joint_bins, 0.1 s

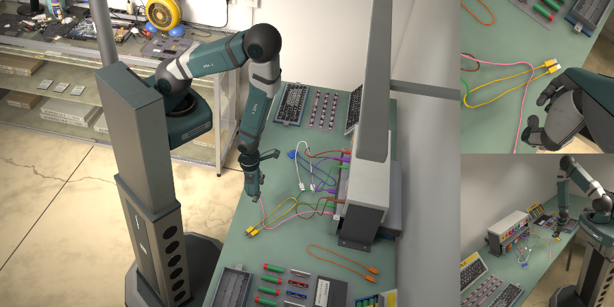R joints 66 50 141 -18 87, 212 -258 102, 58 18 -80, -68 -44 -59, 10, tips 17 29 107, 18 65 108, 7 43 74. Torso joints 838. Base. Camera -527 -981 1255, 46 56 -69, 77 -63 0

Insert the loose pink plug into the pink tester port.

112 130 128 131 123 27 128 128 128 128 128 128 128 128 128 128 128 128 128
